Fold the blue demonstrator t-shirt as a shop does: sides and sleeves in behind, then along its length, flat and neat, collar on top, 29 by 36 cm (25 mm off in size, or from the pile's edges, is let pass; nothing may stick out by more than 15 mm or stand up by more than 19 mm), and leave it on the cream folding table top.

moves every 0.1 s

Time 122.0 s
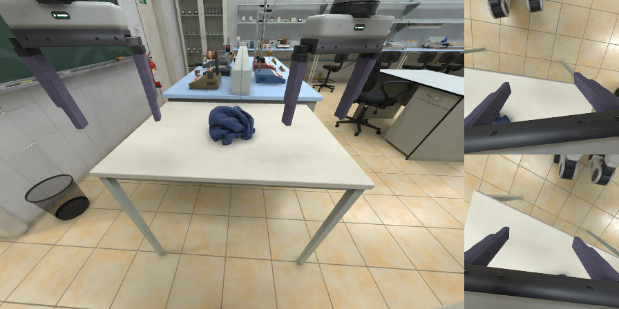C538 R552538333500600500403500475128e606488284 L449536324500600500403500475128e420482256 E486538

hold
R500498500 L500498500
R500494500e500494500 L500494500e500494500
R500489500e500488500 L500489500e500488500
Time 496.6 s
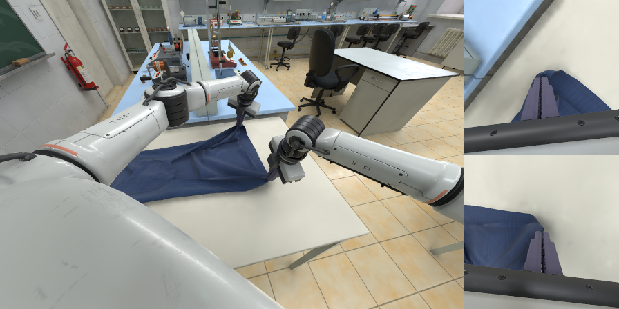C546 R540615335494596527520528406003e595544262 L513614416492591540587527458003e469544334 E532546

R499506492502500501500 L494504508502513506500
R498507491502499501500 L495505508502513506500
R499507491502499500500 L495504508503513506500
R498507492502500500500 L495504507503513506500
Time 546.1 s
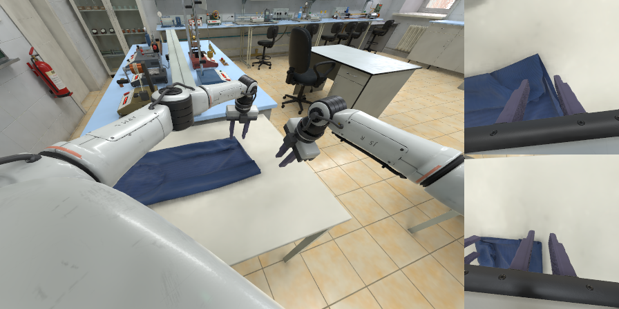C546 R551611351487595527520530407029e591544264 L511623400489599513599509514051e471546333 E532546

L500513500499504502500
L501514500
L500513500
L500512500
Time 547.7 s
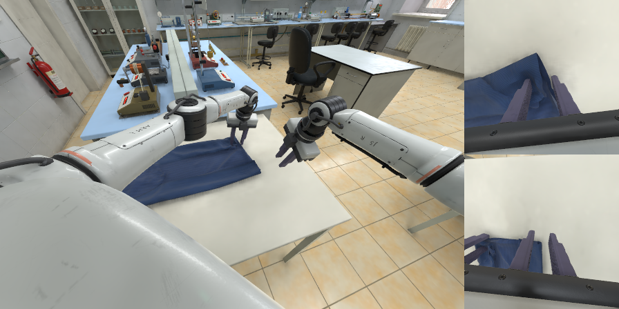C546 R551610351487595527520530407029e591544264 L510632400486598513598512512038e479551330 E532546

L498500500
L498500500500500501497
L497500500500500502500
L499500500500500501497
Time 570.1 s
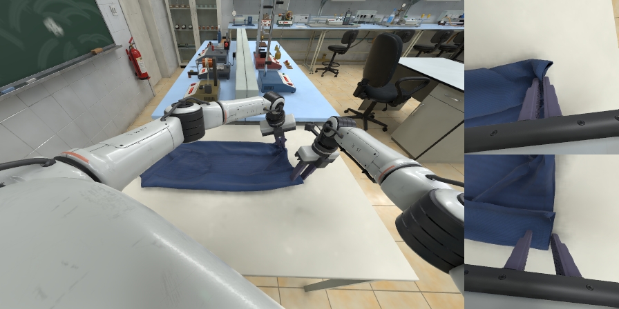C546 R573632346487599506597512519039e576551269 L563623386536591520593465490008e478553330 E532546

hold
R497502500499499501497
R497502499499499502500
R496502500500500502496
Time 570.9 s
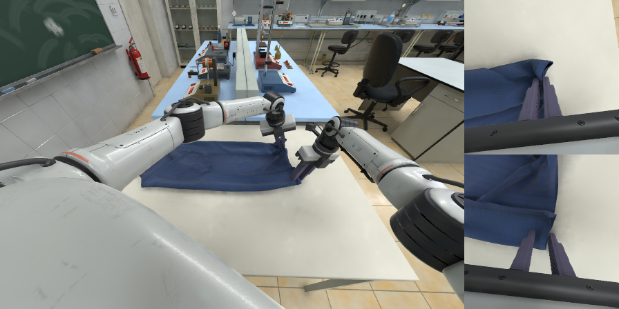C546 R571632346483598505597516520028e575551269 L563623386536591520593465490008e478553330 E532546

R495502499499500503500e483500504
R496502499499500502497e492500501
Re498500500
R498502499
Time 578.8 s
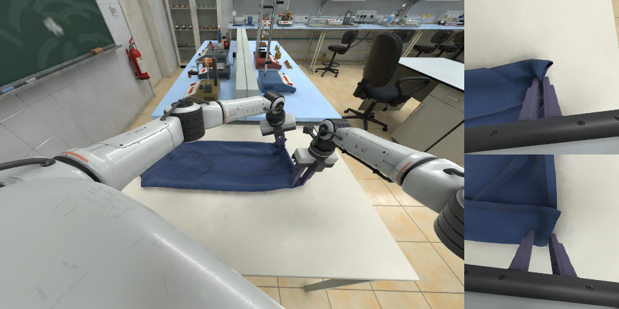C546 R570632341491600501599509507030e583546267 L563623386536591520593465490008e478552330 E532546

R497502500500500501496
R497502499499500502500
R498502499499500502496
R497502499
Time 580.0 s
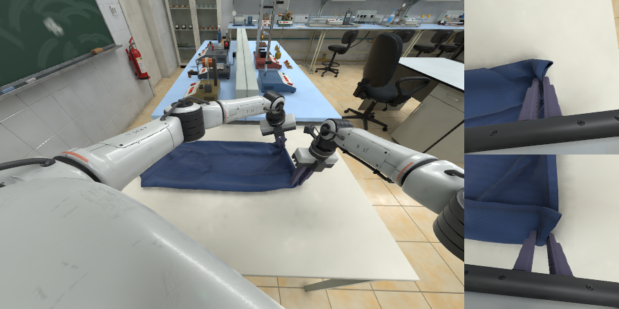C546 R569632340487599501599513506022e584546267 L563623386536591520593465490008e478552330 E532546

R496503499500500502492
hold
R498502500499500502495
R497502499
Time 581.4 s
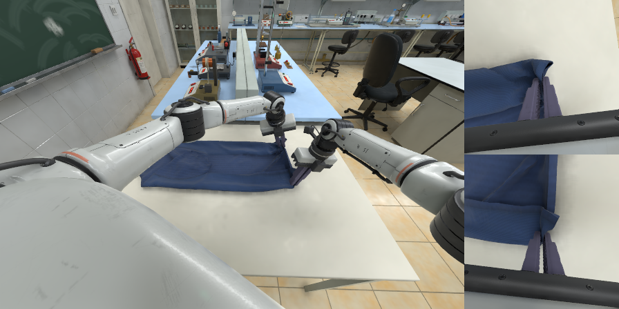C546 R567632340483599501598517507007e583547267 L563623386536591520593465490008e478552330 E532546

R500496499502500500500
R500493499502500499500
R500490499502500499500
R499488499502500499500
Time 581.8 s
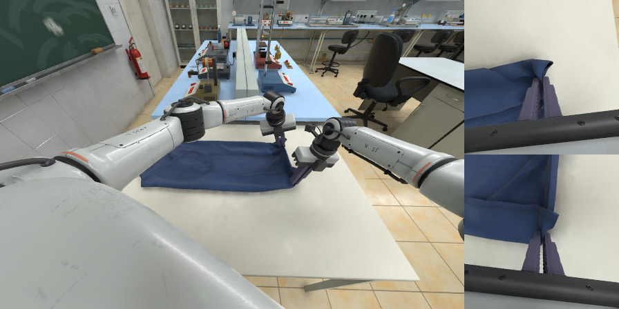C546 R567629340484599504598516508006e588544265 L563623386536591520593465490008e478552330 E532546

R499487499502500499500
R499486498502500499500
R499487498502500499500
R499492499
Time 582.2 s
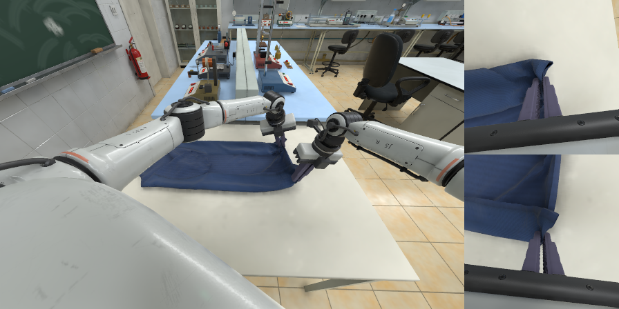C546 R566623339486599507599514508006e593539263 L563623386536591520593465490008e477552330 E532546

hold
R500500500500500501500
hold
hold
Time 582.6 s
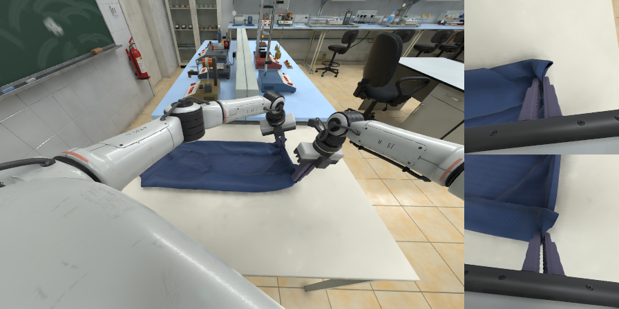C546 R566622339485599507599514508006e594539263 L563623386536591520593465490008e478552330 E532546

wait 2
R500499500 L500499500
R502495497500501501500 L501494500500499501500
R504489495500501502500 L501489500500499502500
R506486494500501503500 L502486499500499503500
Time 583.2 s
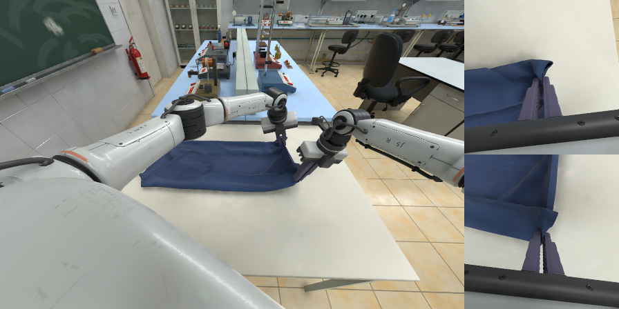C546 R567619338483598508598516507006e596537262 L564620386534592520594467491008e478551330 E532546

R505486493499502503500 L502486499500498503500
R504486493499502503500 L502486499500498503500
R504485494499501503500 L501486499500499503500
R506483495 L503484498
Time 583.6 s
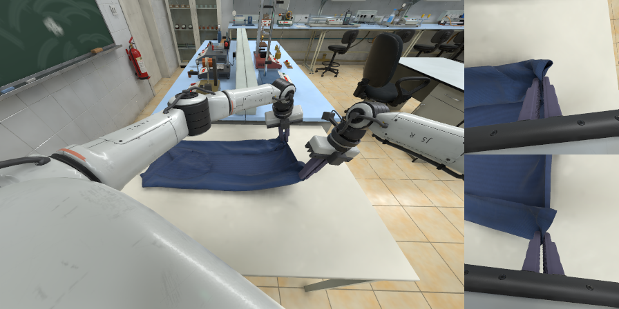C546 R569613335479598507598521505006e600534259 L564613386530593521595471493008e482547330 E532546

R505481494499500502500 L504482497
R505479494 L504481496499500500500
R505479495499501501500 L505480496
R506479495499501501500 L505481495
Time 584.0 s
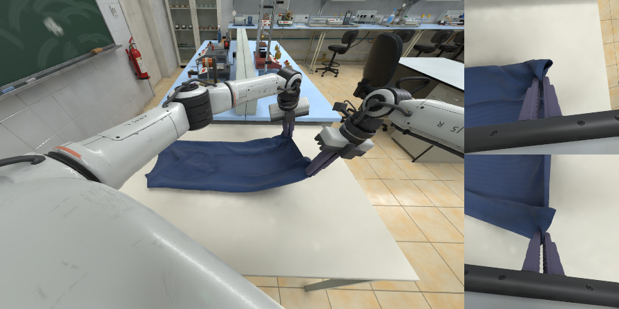C546 R572604333477597506597523504006e603530256 L566605384530593520595471493008e483543330 E532546

R506478495499500502500 L505481495
R505478495 L504481495
R504478495499500501500 L505480495499500500500
R503478495499501501500 L504480495
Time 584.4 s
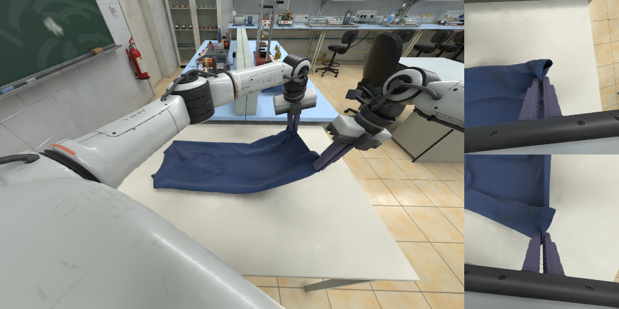C546 R574594331475597505597525503006e606526254 L569596382530593519595471493008e484538330 E532546

R503478495499501501500 L504480495
R502477496 L504480496
R501477496 L503479497
R500476496500501499500 L502478497500500499500
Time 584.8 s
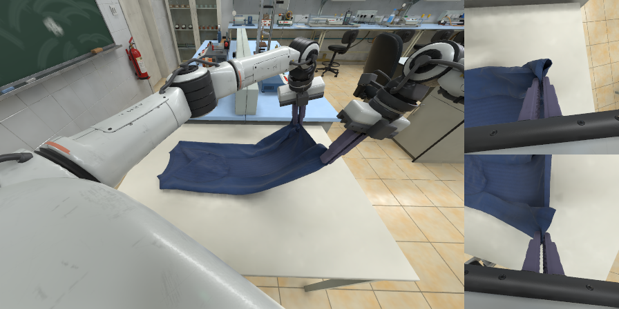C546 R575584329475597505597525502006e606521252 L570587380530593519595471493008e486534329 E532546

R500476496 L502478497
R500475497499501498500 L502477497500501499500
R500476497 L503478497
R499477497499501499500e496484496 L502479498500501499500
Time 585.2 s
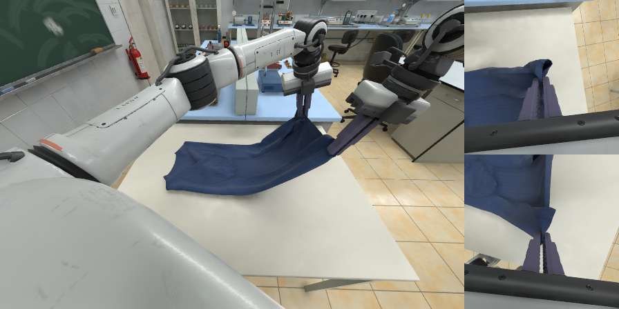C546 R574573327477597505597523501006e606515251 L571577379532593519595469492008e486529328 E532546

R500478497500501499500e497485497 L502480497
R500480497500501498500 L502482498501500499500
R499484498 L501485498
R492489500499501498500 L494490500499500502500
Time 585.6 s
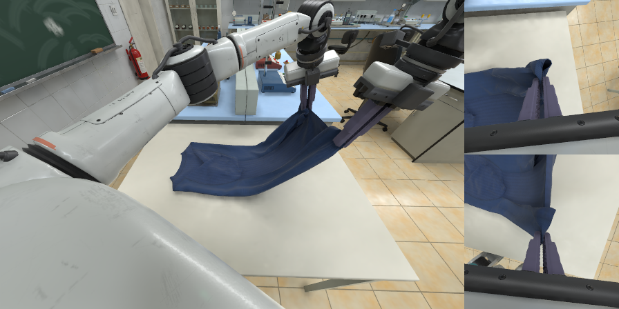C546 R574565327479598506598521499006e604510250 L571570378532593519595469492008e486525328 E532546

R486494500499501497500 L488494501497500504500
R480497501500500496500 L483497501497500504500
R477498502500500496500 L480498502497499504500
R476498501500500496500 L478498502497499505500
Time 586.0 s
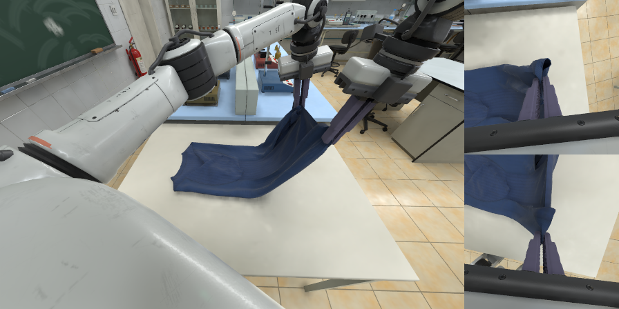C546 R566564327484599505599516499006e600507252 L565569378527595515596474494008e486523328 E532546

R476498501500500496500 L479499501497499505500
R478499501500500497500 L481500501498499504500
R480500501500500497500 L482501502498500503500
R481501502500500497500 L483501502498500503500
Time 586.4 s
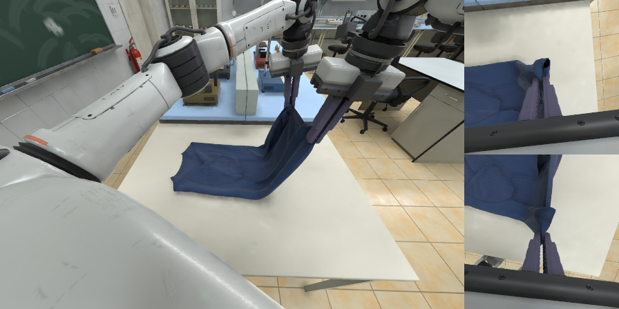C546 R556564327491599505600510499006e594505255 L555569379521597511598480495008e482523329 E532546

R481501502500500498500 L483501502499499503500
R481501501500500498500 L483502501499499503500
R481501501500500497500 L483502501498500503500
R481502501500500497500 L483502501498500503500
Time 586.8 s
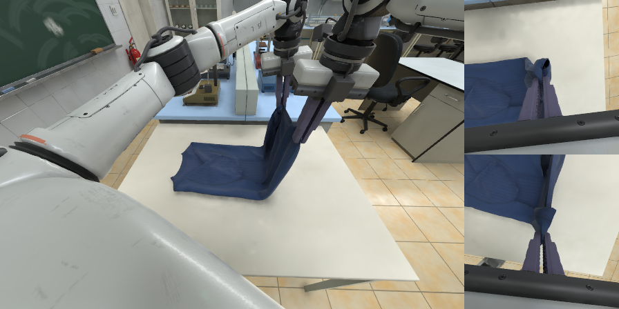C546 R547564328495600505600505499006e588504258 L548570379516598509599484496008e478523331 E532546

R482502501500501498500 L484502502498500503500
R489501501 L490502501499500502500
hold
R501500500500500500500
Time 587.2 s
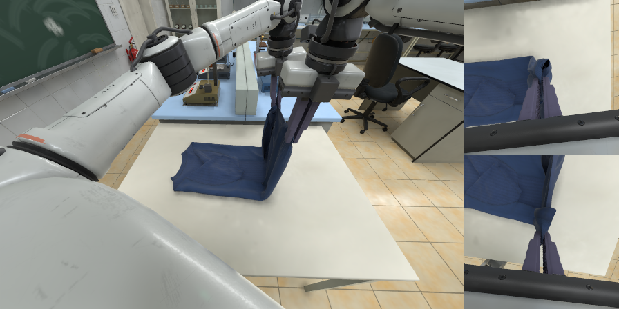C546 R543565328496600505600504498006e584503260 L544570380514599508599486497008e476523332 E532546

R500500499
hold
hold
hold
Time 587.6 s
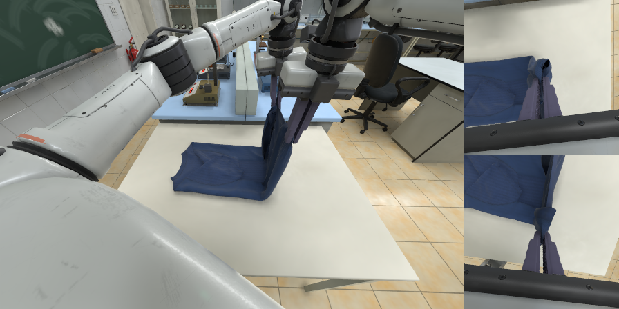C546 R543565328496600505600504498006e584503260 L544570380514599508599486497008e476523332 E532546

hold
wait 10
R491501500 L493501500502500498500
R482503501501500500500 L486502501503501496500
R478503501502501500500 L482503501504502495500
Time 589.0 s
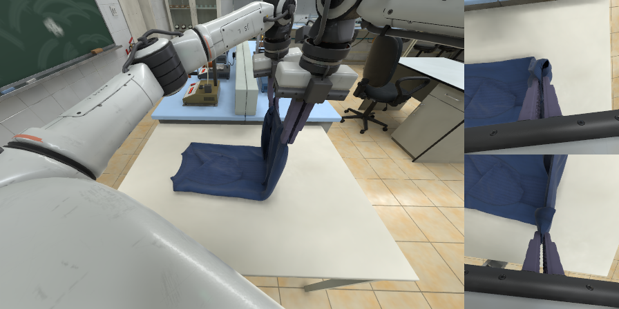C546 R539565328496600506600504498006e582503261 L541571380517598511599484496008e468524334 E532546

R479503501502501501500 L484503501504502494500
R480503500502500501500 L485503500503502494500
R479503500502500501500 L484503500503502495500
R479503501502501501500 L483503501503501495500
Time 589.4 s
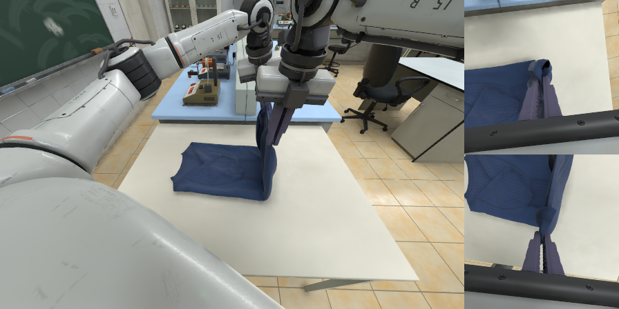C546 R530567329495599509600505497006e578503262 L534572380525595516597476491008e453528336 E532546

R479503501502501501500 L484503501504501495500
R479503501502501501500 L484503501504502495500
R479503501502501501500 L484503500503502495500
R480503500502500501500 L484502501503502495500
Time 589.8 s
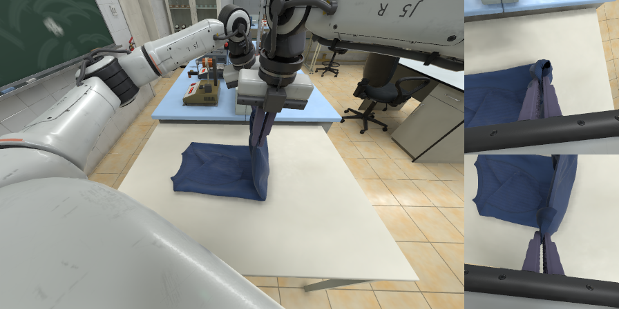C546 R521568329494599512600507496006e574503264 L527573380533592521594469488008e439532335 E532546

R481503500502500501500 L485502501503502495500
R488501500 L491501500502501497500
R496500500
hold
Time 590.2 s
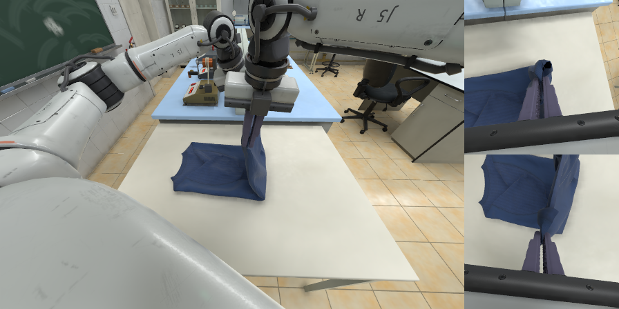C546 R516569329493599514600507496006e571503264 L523574380538590523592465485008e432534334 E532546

hold
hold
R501500499 L501500500 B500500501
R502500499500501500500 L502500500 B500500503
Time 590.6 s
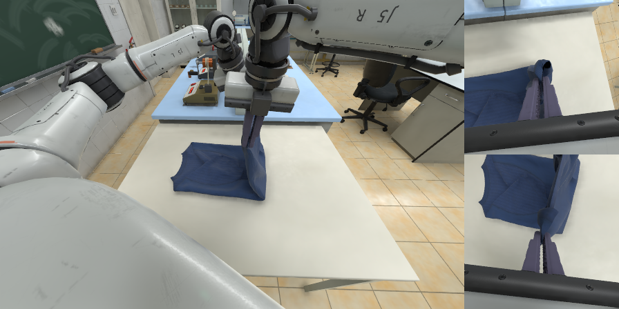C546 R516569329493599514600508496006e572503264 L523574380538590523592465485008e432534334 E532546

R502500500 L503500500 B500500505
R502500500 L503500500500501500500 B500500506
R504500499500501500500 L505500499 B500500508
R505500499 L508500499500501500500 B500500510
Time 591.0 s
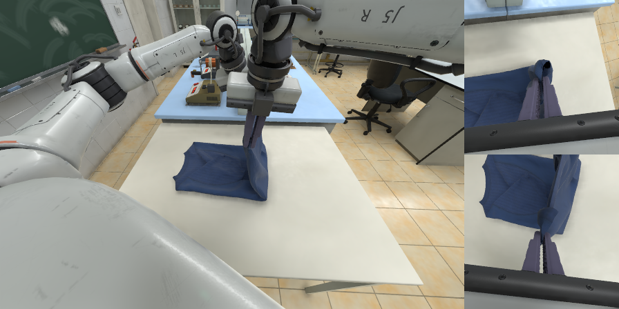C546 R517569329493599514600508494006e573503264 L525574380538590522592465484008e434534334 E532546

R506499499500502500500 L509500499501502500500 B500500512
R507500499e504496496 L510500498501502499500 B500500513
R509500498500502500500 L512500497500502499500 B500500515
R510500497500503500500 L515500497500503500500 B500500516
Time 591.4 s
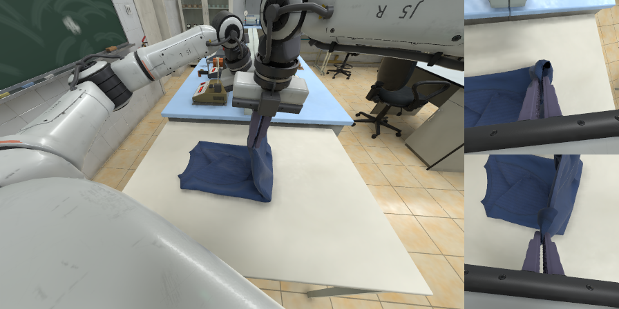C546 R520569328494599515599508492006e575502263 L529574379539589522592465482008e437534335 E532546

R511500497499503500500 L517500497500503500500 B500500518
R512500497499503500500 L518500496500503500500 B500500519
R513500497500504500500 L519500495500503500500 B500500520
R515500496500504500500 L521500495500504500500 B500500521
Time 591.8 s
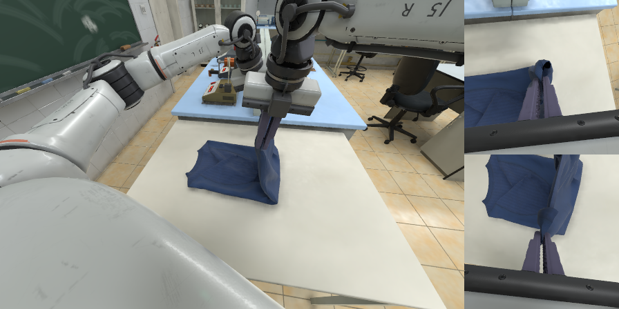C546 R526569327494599515599508486006e579501261 L537574377540590520591465477008e444533336 E532546

R515500495500504500500 L522499494500504500500 B500500522
R516499495500504500500 L522499494501504500500 B500500522
R516499495500504500500 L523500493501504499500 B500500523
R516500494500504500500 L525500492500504499500 B500500524
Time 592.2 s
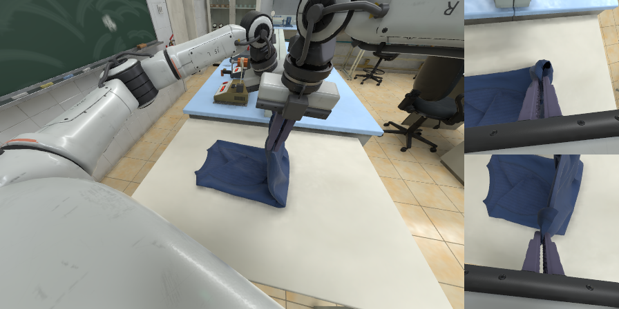C546 R533569325495599515598508480006e585500258 L547574374541589517589465471008e452533337 E532546

R516500494500504500500 L524500492500504500500 B500500524
R517500494499505500500 L525499491500505500500 B500500524
R518500493499505500500 L525500490500505500500 B500500524
R518500492500505500500 L525500489500505500500 B500500523
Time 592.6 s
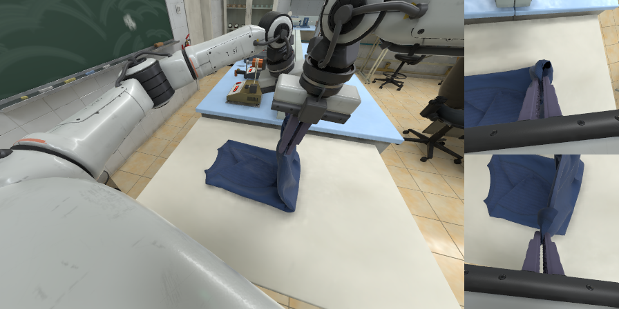C546 R540569322496599515596508474006e590499254 L558574370542590514587465465008e462532336 E532546

R517500492500505500500 L525500489501504500500 B500500523
R516500492500504500500 L525499489501504499500 B500500523
R516500492500504500500 L524500489500504499500 B500500522
R516500492499504500500 L523500489500505500500 B500500521
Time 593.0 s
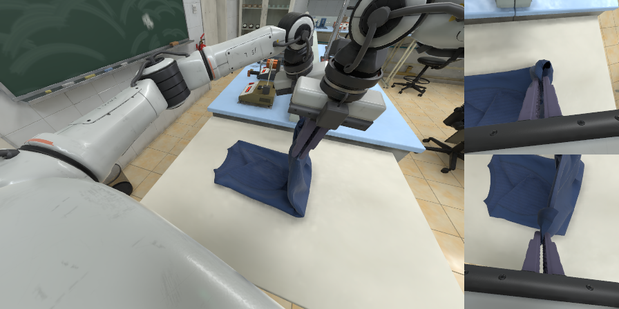C546 R547569319497599516594508468006e596498250 L568574366543589512585465460008e470532334 E532546

R516500492499505500500 L523500488500505500500 B500500521
R515500491500505499500 L522500488500504500500 B500500520
R513499492500504499500 L520500489500504499500 B500500518
R513499492500504500500 L519499489501504499500 B500500517
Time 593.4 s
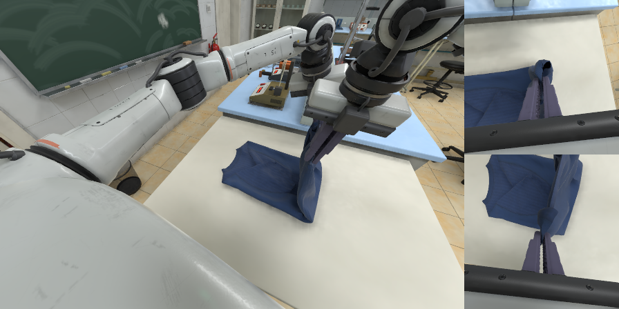C546 R554569315499599515592507461006e601497245 L579574361544590508581465453008e480531331 E532546

R512500492500503500500 L518500490501503500500 B500500515
R512500493500503500500 L517500490500503500500 B500500514
R511500493500503500500 L515500490500503500500 B500500512
R509500494500503500500 L513500492500503500500 B500500511
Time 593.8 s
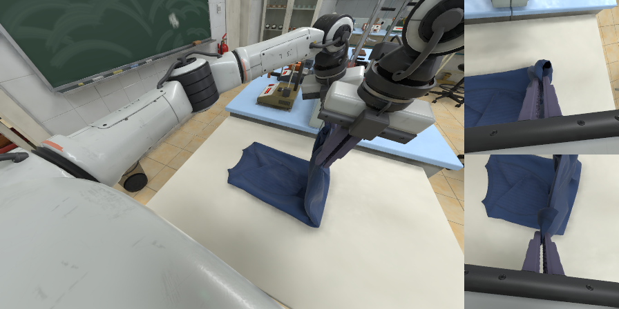C546 R559569312499599516590508456006e604497241 L586574356544590506579465449008e487530328 E532546

R508500494499503500500 L512500492 B500500509
R507500495499502500500 L511499493500502500500 B500500508
R506500496500502500500 L509499495 B500500506
R505500496 L507500495500502500500
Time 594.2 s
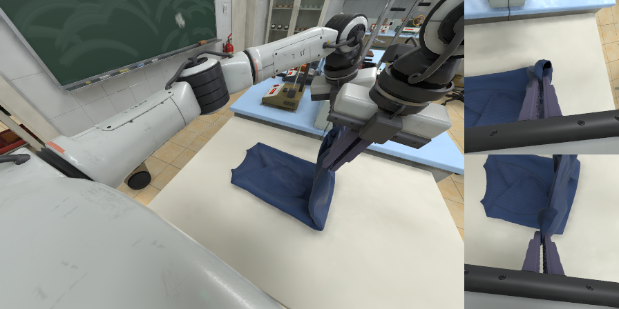C546 R563569310500599515588507453006e607497239 L591574353544590505577465447008e492530325 E532546

R503500497500501500500 L506500495 B500500501
R503500498 L505500497
R502500498 L503500499
L502500499
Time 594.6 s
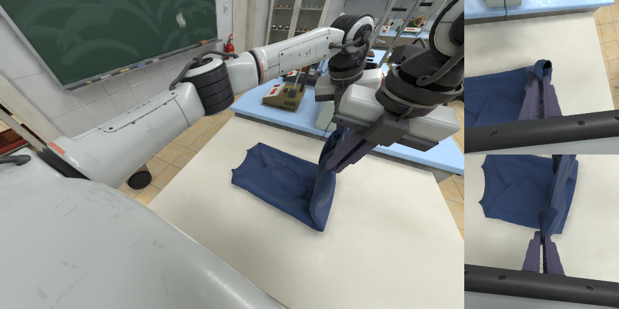C546 R564569309500599515587507452006e608497238 L593574352544590504576465446008e494529324 E532546

R501499499500501500500 L501500499500501499500
hold
R500500500 L500500500500500500500
hold
